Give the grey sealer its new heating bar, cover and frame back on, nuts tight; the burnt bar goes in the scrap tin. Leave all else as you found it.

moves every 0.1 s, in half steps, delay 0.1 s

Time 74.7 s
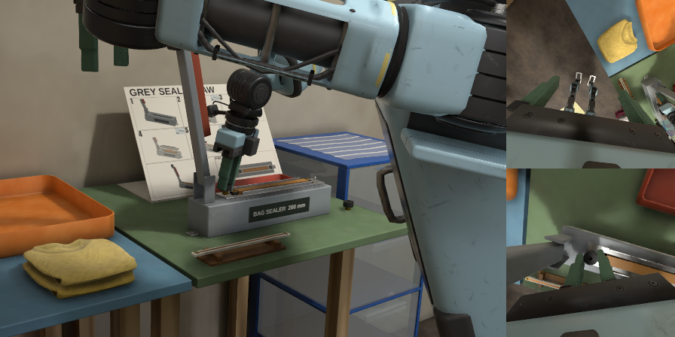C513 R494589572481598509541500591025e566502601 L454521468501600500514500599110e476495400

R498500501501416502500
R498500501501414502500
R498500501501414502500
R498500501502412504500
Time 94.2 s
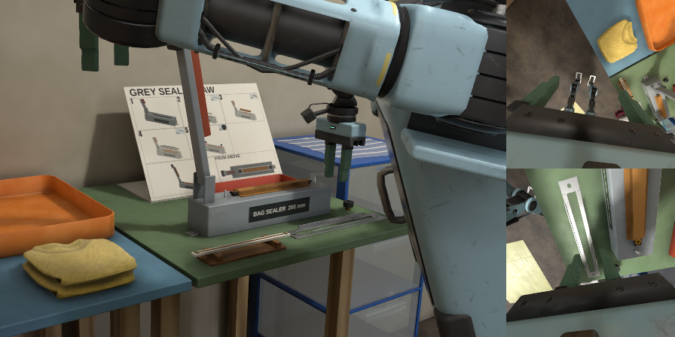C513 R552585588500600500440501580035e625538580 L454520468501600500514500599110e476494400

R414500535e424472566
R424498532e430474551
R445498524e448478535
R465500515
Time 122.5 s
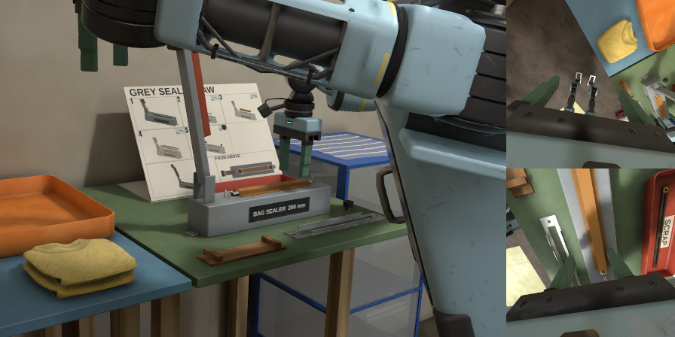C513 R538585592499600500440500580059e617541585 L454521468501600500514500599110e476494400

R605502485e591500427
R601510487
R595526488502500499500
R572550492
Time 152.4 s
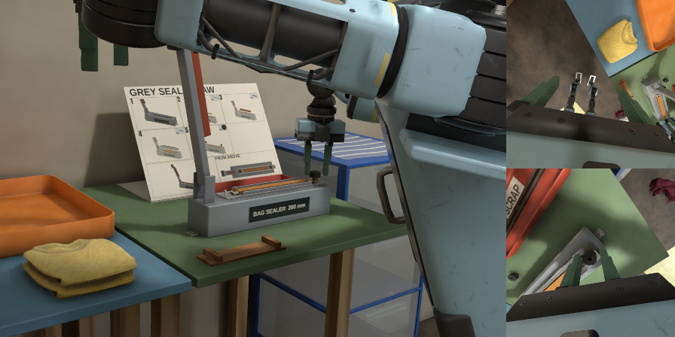C513 R548590609500600501595499530033e618547581 L454521468501600500514500599110e476494400

R500498500500384500500
R500500500502384499500e508464512
R499500498502382499500
R499500498502382499500
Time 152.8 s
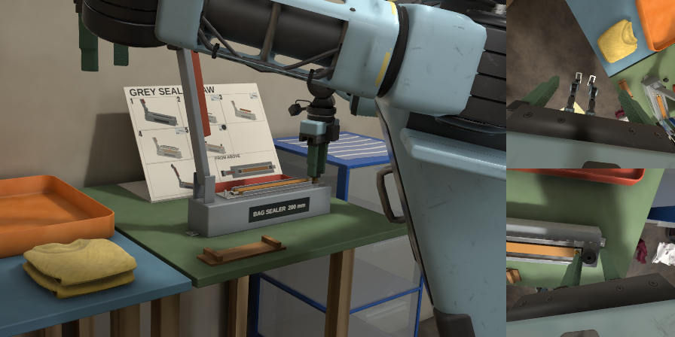C513 R548590609500600500537499593033e620540583 L454520468501600500514500599110e476494400

R500500500502382499500
R498500501502384499500
R500500500500384500500
R500500500500384500500e505476506
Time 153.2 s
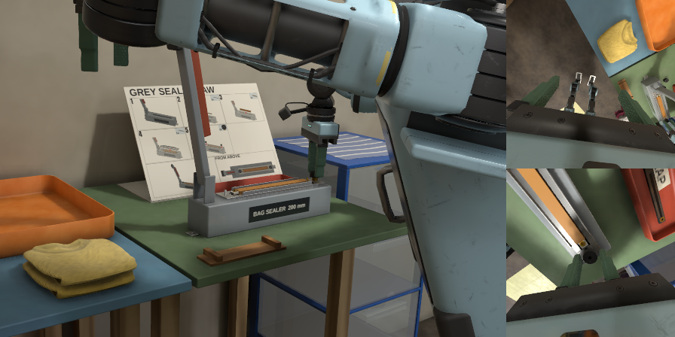C513 R548590609500600500452500588033e621535585 L454521468501600500514500599110e476494400

R500500500503384501500
R499500498503384501500
R500500500502384499500e501478506
R500500500502382499500
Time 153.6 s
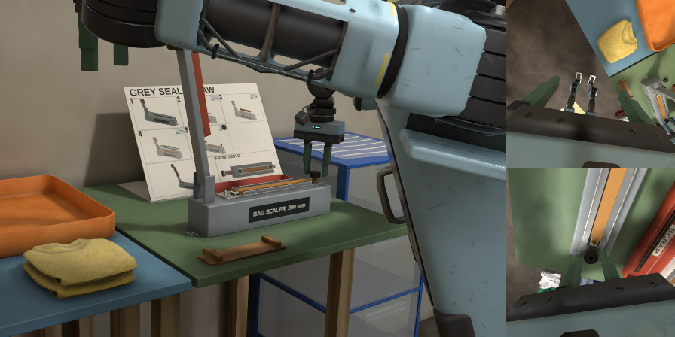C513 R548590609500600500402500519033e621530586 L454520468501600500514500599110e476494400

R500500500502382499500
R500500500503384501500e504484503
R500500500501392502485
R500500500500428500500
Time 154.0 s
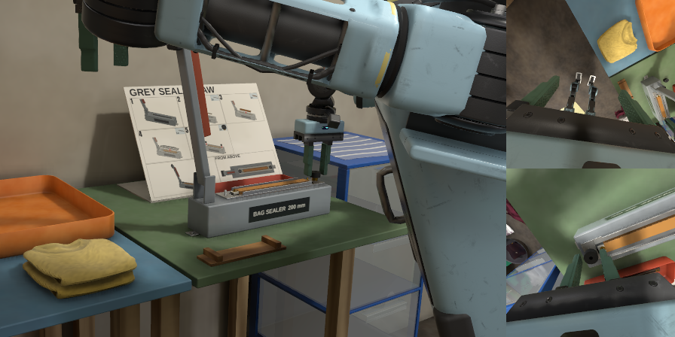C513 R548590609500600500422500437028e621527587 L454521468501600500514500599110e476494400

R500500500500476500500e498514496
R501500502500534500500
R501500502500580500500
R501500502500604500500
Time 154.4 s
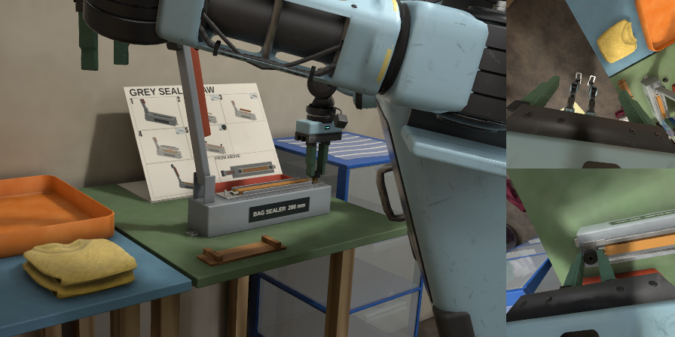C513 R548590609500600500413500451025e621530586 L454521468501600500514500599110e476494400

R501500502498616501500
R501500502498620501500
R504498503498618501500
R504498503498614501500e502514495
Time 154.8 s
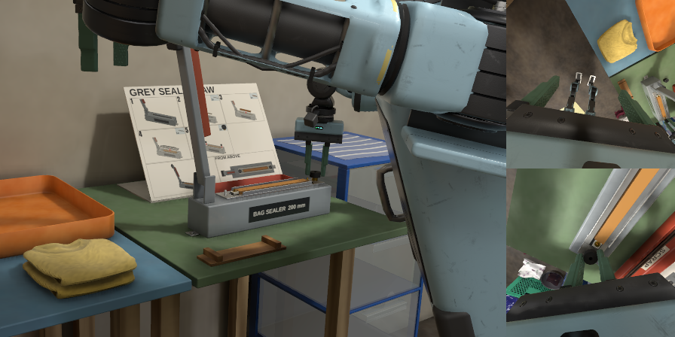C513 R548590609500600500406500535025e621535585 L454521468501600500514500599110e476494400

R504500503497610499500
R504500503497610499500
R504498503497614499500
R504498503499618498500e495518496
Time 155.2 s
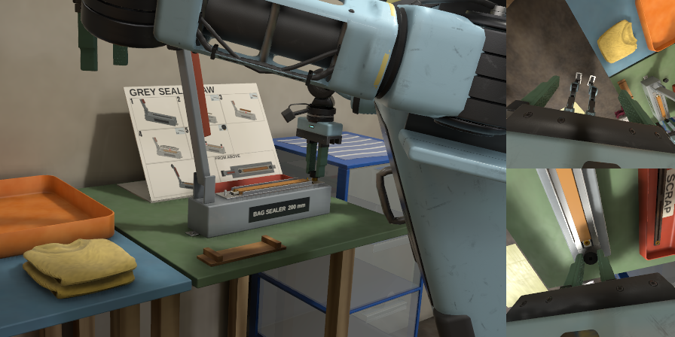C513 R547590609499600500462500593025e620539584 L454520468501600500514500599110e476494400

R504498503499620498500
R504498503497620499500
R504498503498620501500
R504498503498620501500
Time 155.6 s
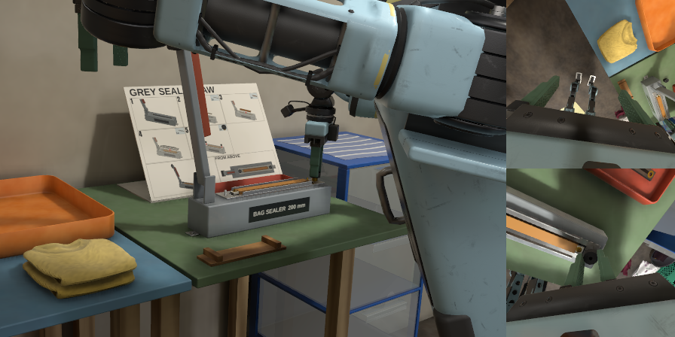C513 R547590609500600501548499588025e619545582 L454521468501600500514500599110e476494400

R504498503498620501500
R505498504498620501500
R505498504498620501500
R505498504498620501500
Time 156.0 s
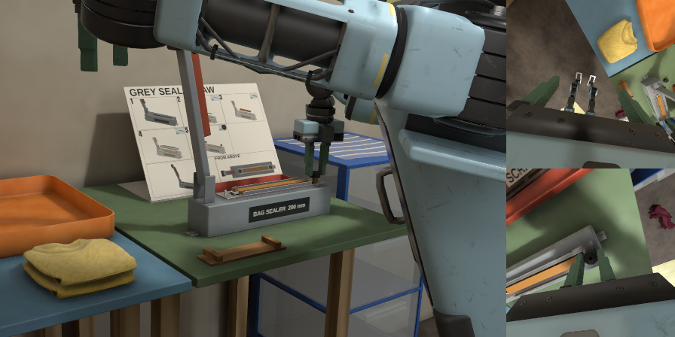C513 R547590609500600500598499518025e616553579 L454521468501600500514500599110e476494400

R505498504498620501500
R505498504499620503500
R505498504501620502500e478538480
R505498506500620500500e481528485
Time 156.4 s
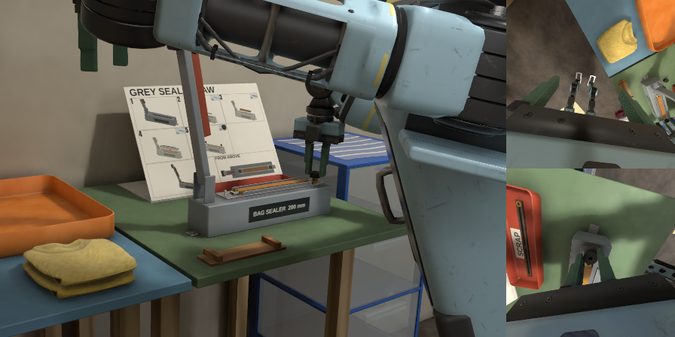C513 R547590609500600500576500435025e611562575 L454521468501600500514500599110e476494400

R505498506500620500500e489514492
R505498506500600500500e497504499
R505498506500552500500e501498502
R505498506501516497500
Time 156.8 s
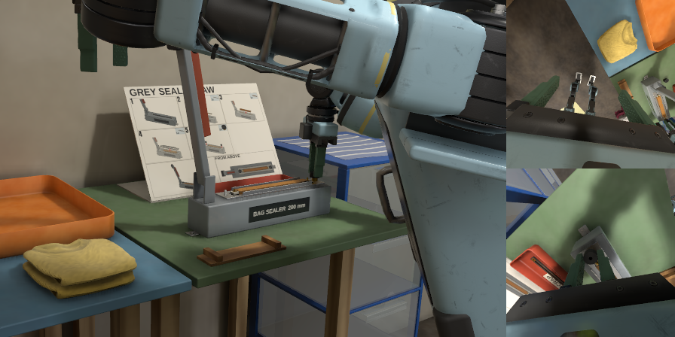C513 R547590609499600500520500402025e610564574 L454521468501600500514500599110e476494400

R505498506501504497500
hold
R501500502500500500500
hold
hold
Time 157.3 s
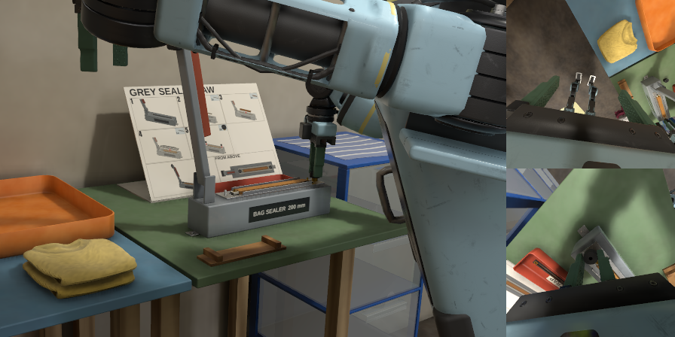C513 R547590609499600500519500402025e610564574 L454521468501600500514500599110e476494400

hold
R500500500
hold
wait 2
R502500504502452499510
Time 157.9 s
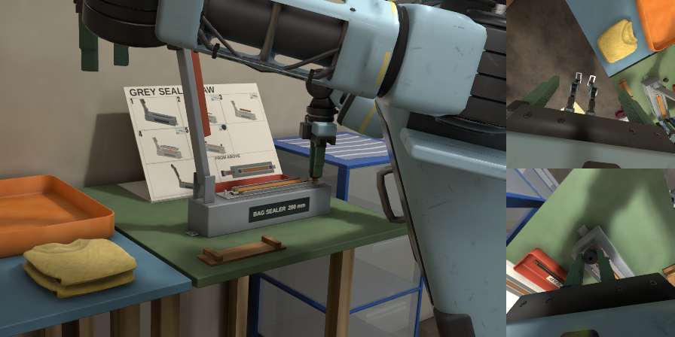C513 R547590609499600500519500402025e610564574 L454521468501600500514500599110e476494400

R505498504504402498508
R504498503504386498500
R500500500502384499500
R500500500502382499500e522452520
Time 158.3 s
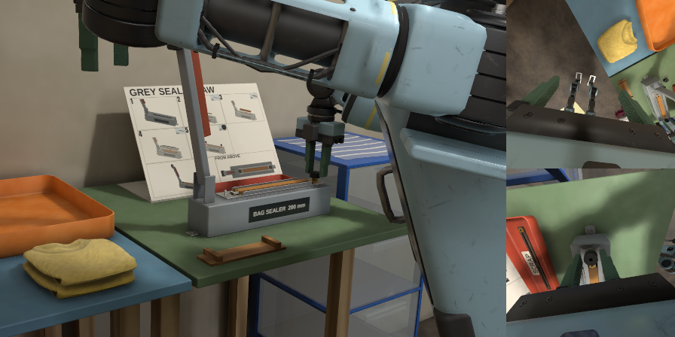C513 R548590609500600500584500445033e615556578 L454521468501600500514500599110e476494400

R500500500502382499500
R499500498502384499500
R499500498502384499500
R500500500502384499500
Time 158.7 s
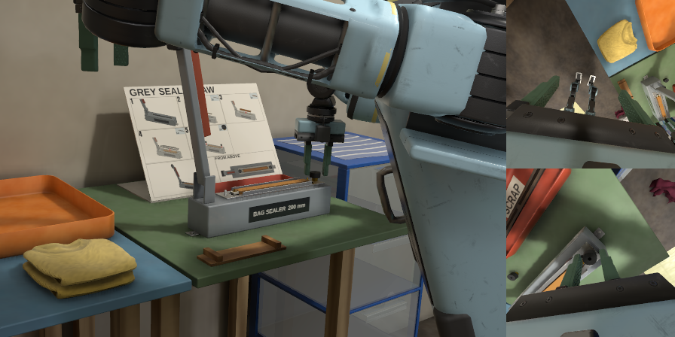C513 R548590609500600501595500530033e618547581 L454521468501600500514500599110e476494400

R500500500500384500500
R500500500502384499500
R500500500502384499500e506464512
R500500500502384499500
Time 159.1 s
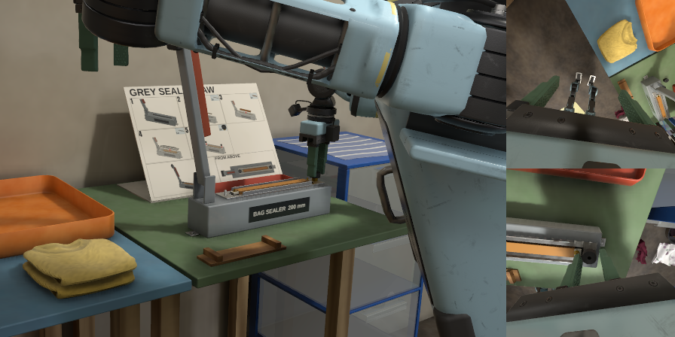C513 R548590610500600500537500593033e620540583 L454521468501600500514500599110e476494400

R500500500502384499500
R498500501502382499500
R499500498502382499500
R499500498502384499500
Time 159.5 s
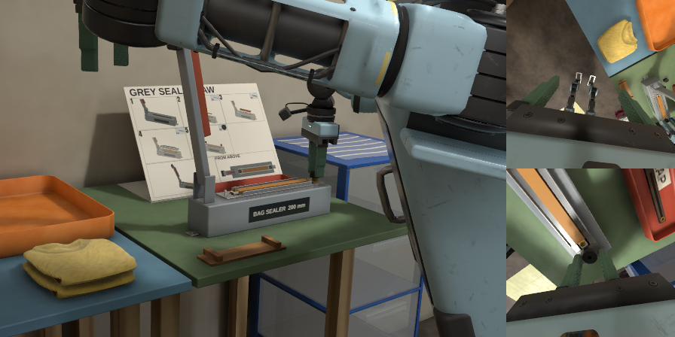C513 R548590609500600500452500588033e621535585 L454521468501600500514500599110e476494400

R500500500502384499500e504474507
R500500500501384502500
R500500500500382500500
R500500500502382499500
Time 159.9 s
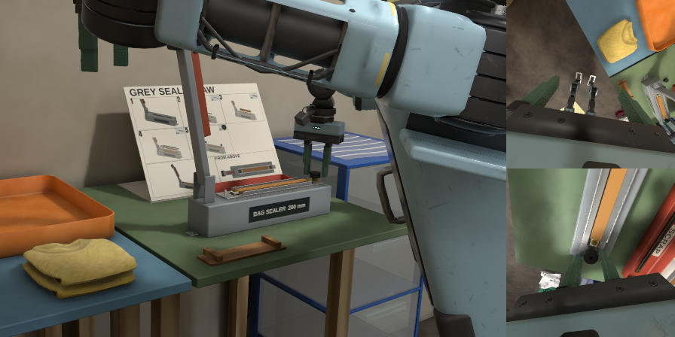C513 R548590609500600500402500518033e621530586 L454521468501600500514500599110e476494400

R500500500503384501500e501476506
R500500500503384501500
R500500500502390499485
R500500500500428500500
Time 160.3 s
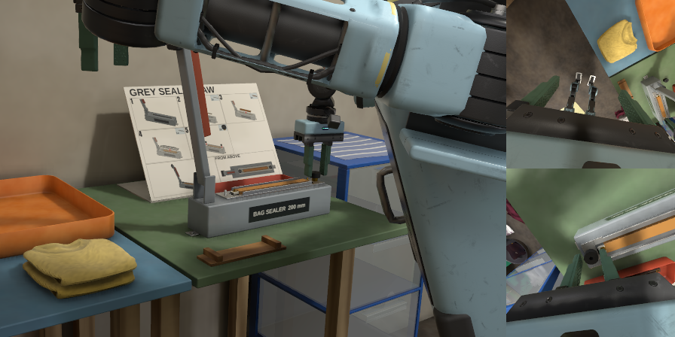C513 R548590609500600500422500437025e621526588 L454521468501600500514500599110e476494400

R501500502500476500500e504516494
R501500502500534500500
R501500502500578500500
R501500502498602501500
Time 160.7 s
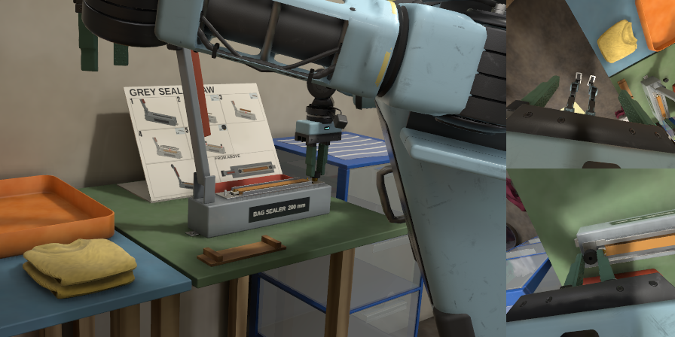C513 R548590609500600500413500451024e621530587 L454521468501600500514500599110e476494400

R501500502498610501500
R501500502498616501500
R503500501498616501500
R503500501498614501500
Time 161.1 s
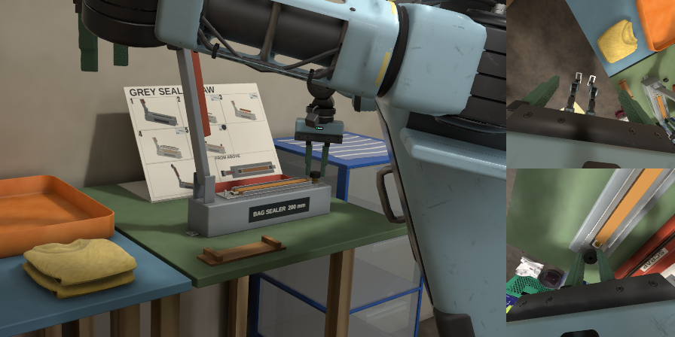C513 R548590609500600500405500532024e621535585 L454521468501600500514500599110e476494400

R503500501497608499500e499508498
R503500501498608501500
R501500502498610501500
R501500502497614499500
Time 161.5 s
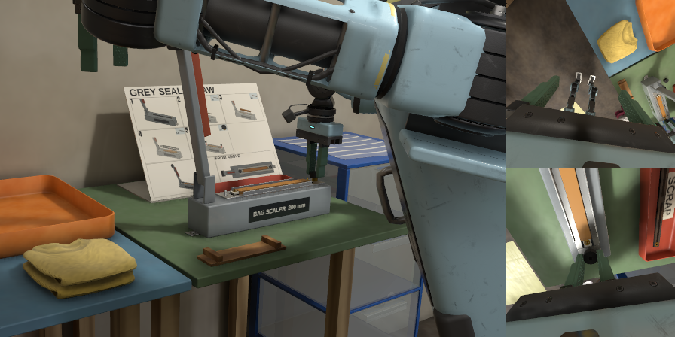C513 R548590609500600501459499591024e620538584 L454521468501600500514500599110e476494400

R503498501498616501500
R503498501498590501500
R501498502497542499500
R502498504499512498500
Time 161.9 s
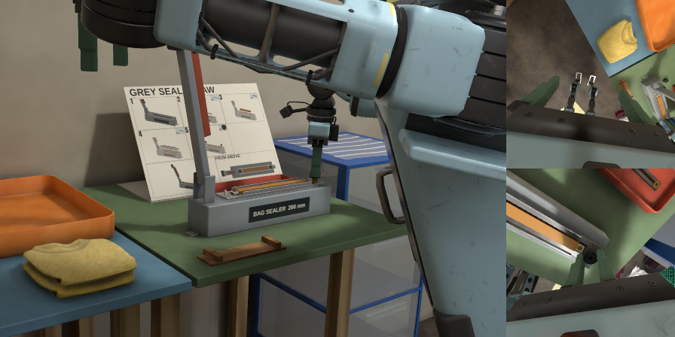C513 R548590609500600500519500598024e620542583 L454521468501600500514500599110e476494400

hold
hold
R500500500500500500500
hold
hold
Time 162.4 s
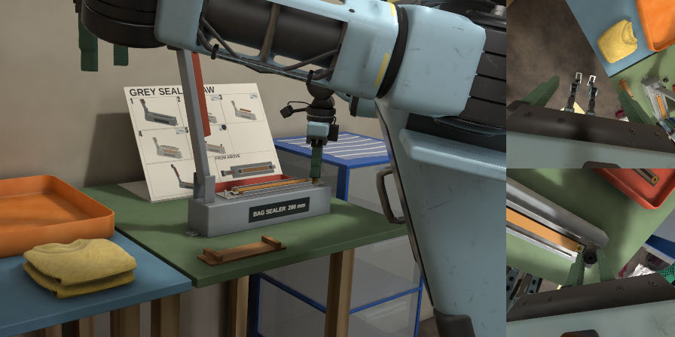C513 R548590609500600500520500598023e619543583 L454521468501600500514500599110e476494400

hold
R500500500500500500515
hold
hold
hold
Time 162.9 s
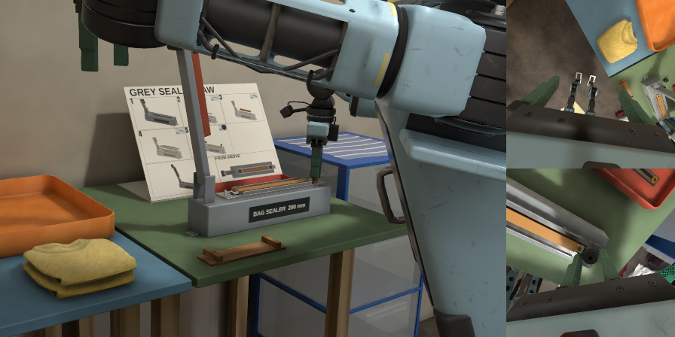C513 R548590609500600500520500598038e619543583 L454521468501600500514500599110e476494400

R500494500
R501478502500498500500
R487468497501490502504
R454472490500472504500
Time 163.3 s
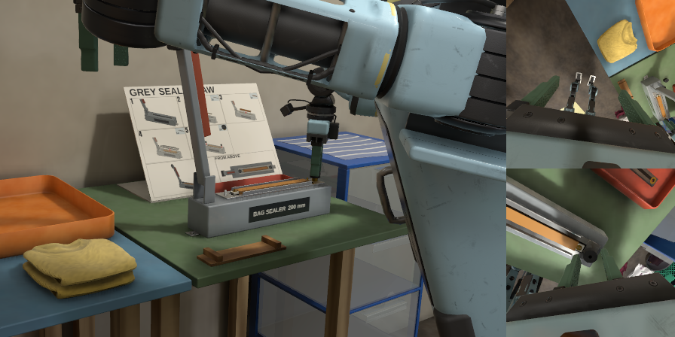C513 R547587609500600500519500598038e619542584 L454521468501600500514500599110e476494400

R423482481501454506500
R402492476499442507500
R396498472500438509500
R394498473498436510500
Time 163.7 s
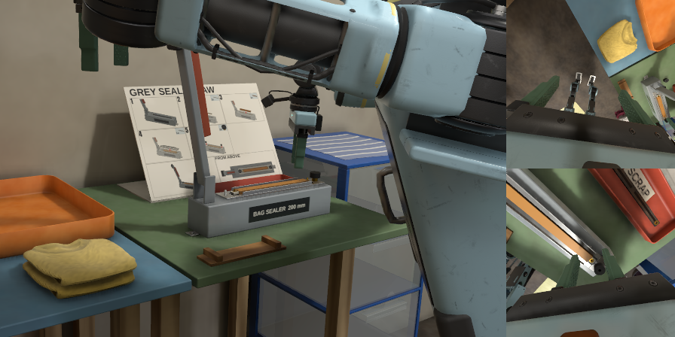C513 R530584605495600499483500598042e606535593 L454521468501600500514500599110e476494400

R395498470497436511500
R393500471496436509500
R395500470496436509500
R398500471493438508500
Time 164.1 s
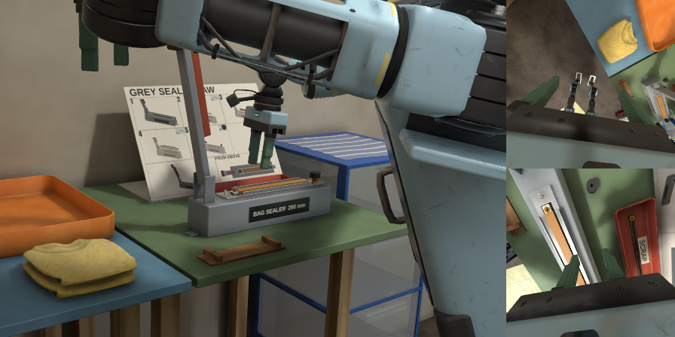C513 R507584599491599493439500579042e586519602 L454521468501600500514500599110e476494400

R401504472492440506500e374384508
R403514473492440506500e367418489 Le499504503
R415534474492446506500
R441562481495466507500
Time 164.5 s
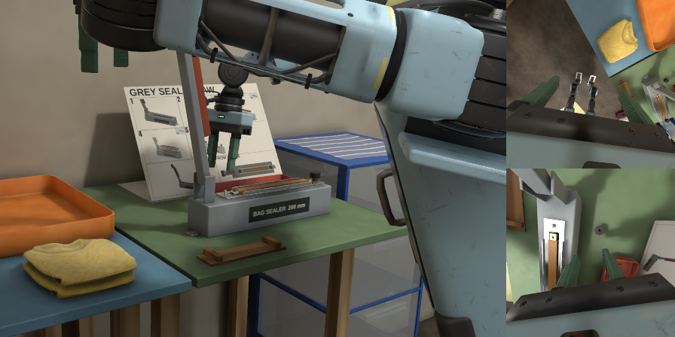C513 R487586593493598483410501544042e558500600 L454520468501600500514500599110e476494400

R473586491497484504500
R490568498
R498542501
R500520500
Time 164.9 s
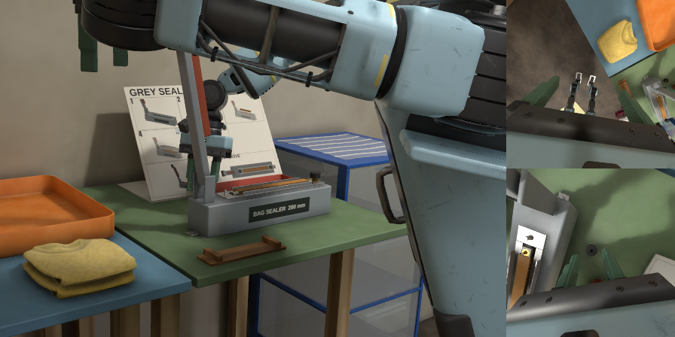C513 R481600591493598480406500533042e548504597 L454521468501600500514500599110e476495400

hold
hold
hold
R502508499500492500500
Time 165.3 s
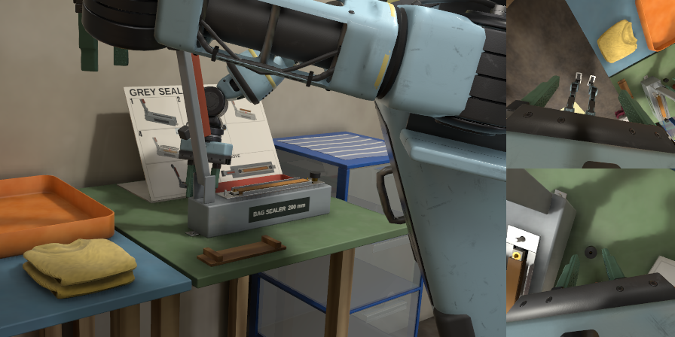C513 R481602591493598480406500533042e548504597 L454521468501600500514500599110e476495400

R501516497500484500500
R499524498502486499500
R497526499502490499500
R499524498500494500500
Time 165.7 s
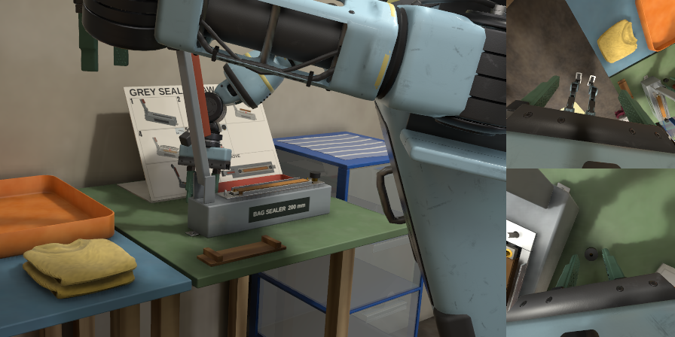C513 R481606590495598480403500524042e544506596 L454521468501600500514500599110e476495400

R500520500e487506496
R500510500e489500497
R500502500
R500500500
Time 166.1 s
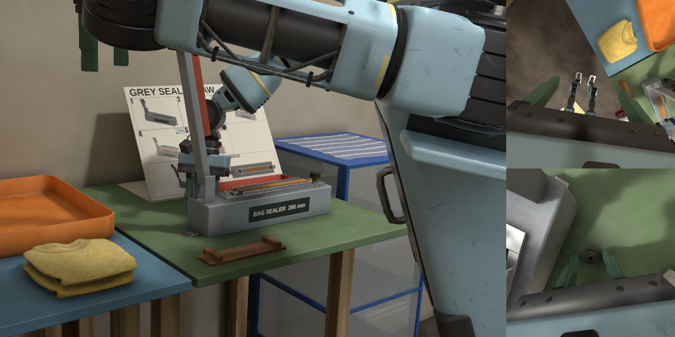C513 R481609590495598480403500523042e543507596 L454521468501600500514500599110e476495400

R500500500500500500476
hold
R500500500
hold
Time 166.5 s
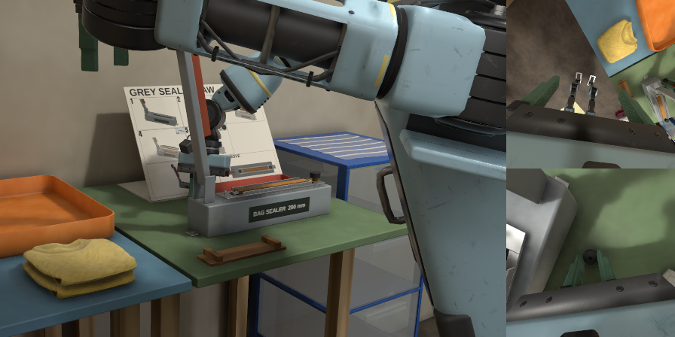C513 R481609590495598480403500523024e543507596 L454521468501600500514500599110e476495400

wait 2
R500484500
R500464500500498500500
R500440500500496500500
R502424499500494500500
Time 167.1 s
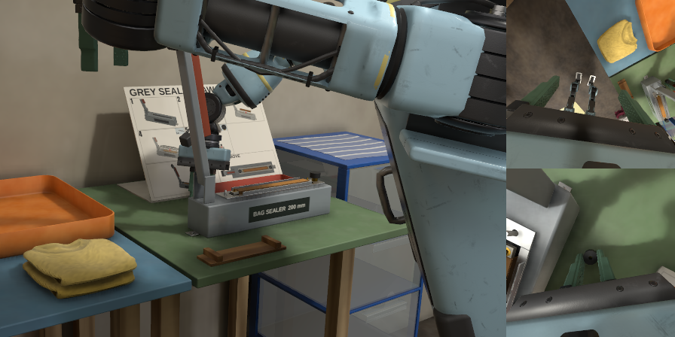C513 R481602590495598480402500521024e546504597 L454521468501600500514500599110e476495400

R504412495500490500500
R512412487502486499500
R528432463501476497500
R546458441499468498500
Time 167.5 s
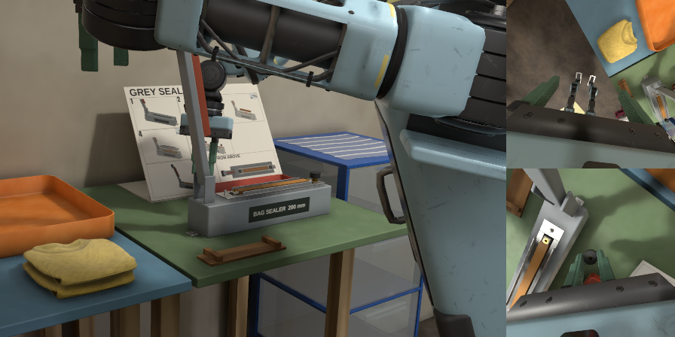C513 R484584586498598480400500510024e554498599 L454521468501600500514500599110e476495400

R552480431500466500500
R551494433500470500500
R541500448499478498500
R525502465499484498500
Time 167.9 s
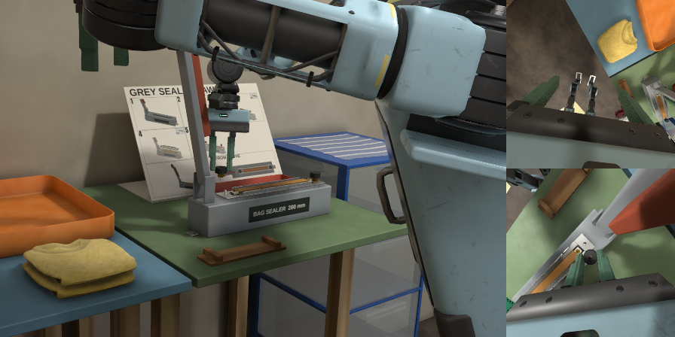C513 R494581573502598480401500488024e562498600 L454521468501600500514500599110e476495400

R512502483
hold
hold
hold
R496514502
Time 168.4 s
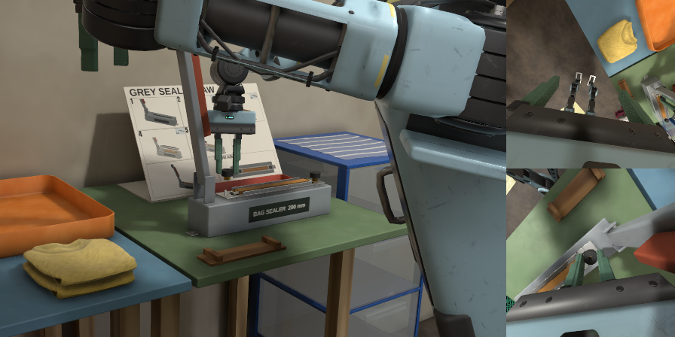C513 R496582571503598480401500485024e562499600 L454521468501600500514500599110e476495400

R496526505
R497524504
R499516503
R501512502
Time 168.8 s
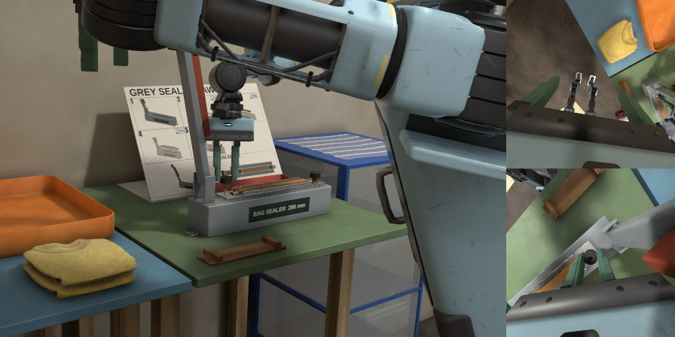C513 R495586572504598480401501485024e560499600 L454521468501600500514500599110e476495400

R500510500
R499512498
R500514500
R500510500
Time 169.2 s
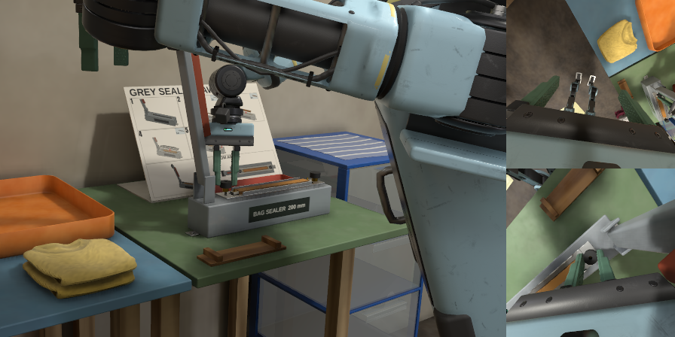C513 R495589571504598480401500485024e559499600 L454521468501600500514500599110e476495400

R500504500
hold
hold
R500500500498542501500
R501500502497586499500
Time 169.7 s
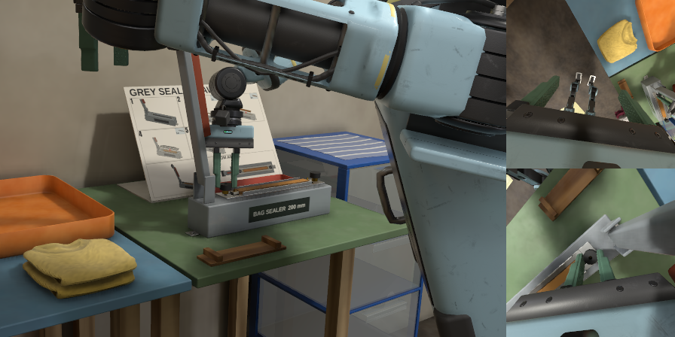C513 R495589571503598480401500489024e561500600 L454521468501600500514500599110e476495400

R501500502497598499500
R501500502499594498500
R501500502499594498500
R501500502497592499500
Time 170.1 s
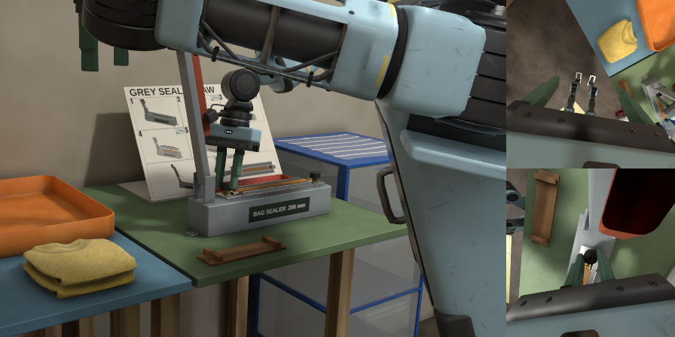C513 R495590571488598484418499557024e569503602 L454521468501600500514500599110e476495400

R503500501496590497500e519516502
R503500501496588497500
R503500501498586496500
R503502501498588496500
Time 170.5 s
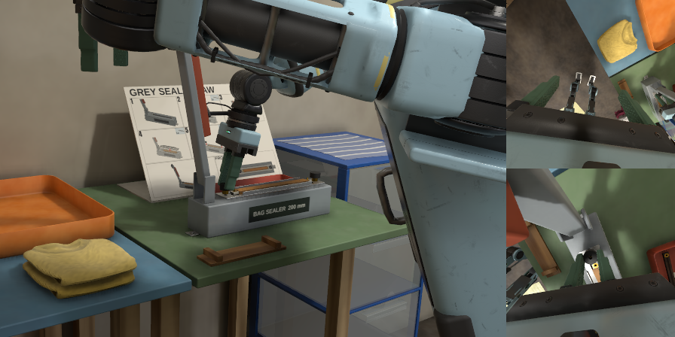C513 R495590571479598495472499596024e571504602 L454521468501600500514500599110e476495400

R503502501496588497500e479492499
R503502501497588499500e479498497 Le501496497
R502502499499564498500
R502502499499528498510
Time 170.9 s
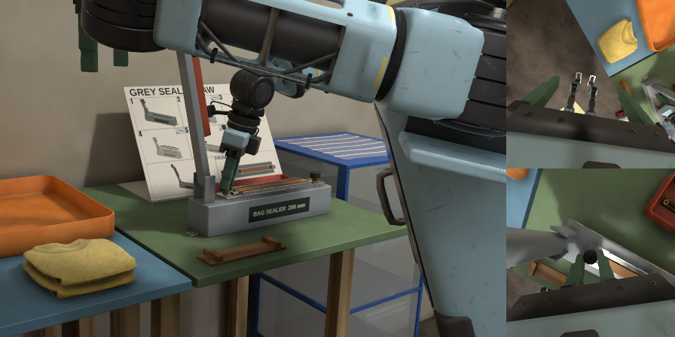C513 R495589572480598508535500594024e566502601 L454521468501600500514500599110e476494400

R503502501499480498509
R500500500500436500500
R500498500499414503500
R498498501501412502500
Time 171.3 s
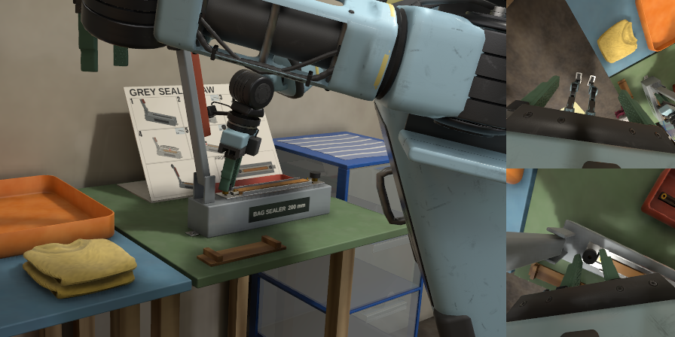C513 R495590571480598502511500599033e570504602 L454521468501600500514500599110e476495400

R498500501501412502500
R497500499501412502500
R499500498501412502500
R500498500501410502500
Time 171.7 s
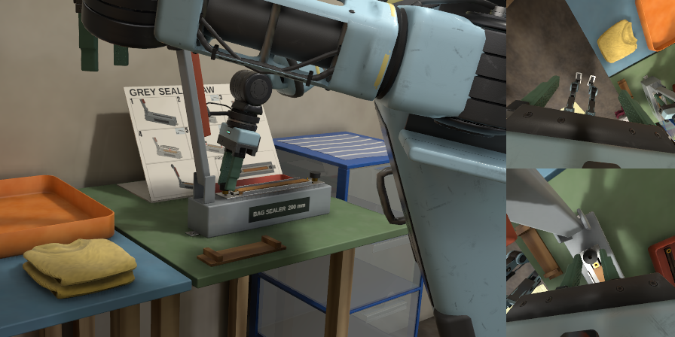C513 R495590571482598489447500585033e570504602 L454521468501600500514500599110e476495400

R500500500503408501500
R498500501503406501500
R497500499500402500500
R497500499501400502485
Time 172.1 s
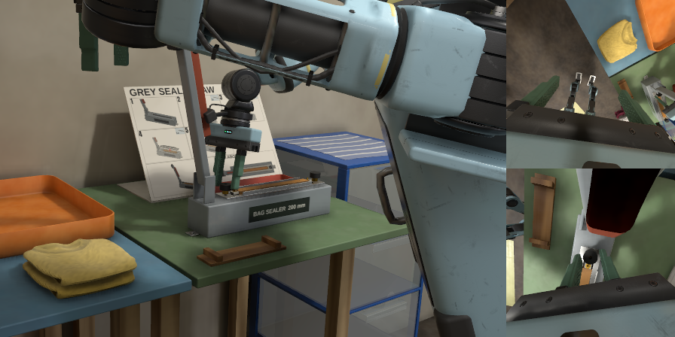C513 R495590571494598480405500531033e563500601 L454521468501600500514500599110e476494400

R500500500501422502500
R498500501501460502500
R498500501501512502500
R498500501500566500500e531514509
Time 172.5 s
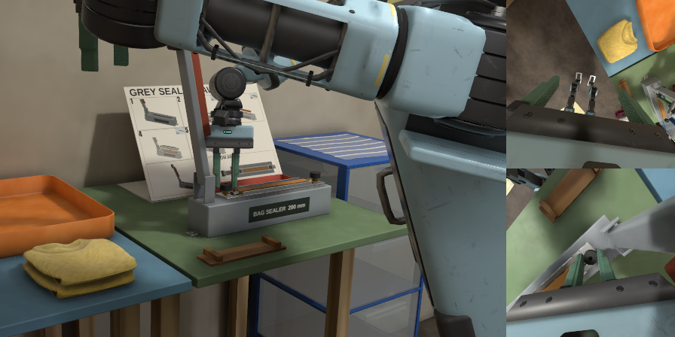C513 R495590571504598479401501487025e559498600 L454521468501600500514500599110e476494400

R498498501500594500504
R498498501500596500500
R498498501499594498500
R498498501497592499500e531520504
